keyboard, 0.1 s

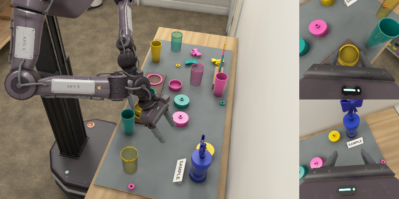R 69 857 691, 50 82 -28, -49 0 -87, 75. L -30 959 912, 29 77 -57, -89 0 -45, 63. Base. Camera 1823, 0 71 71, 100 -1 0

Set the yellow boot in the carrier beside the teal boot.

L> f1 x10
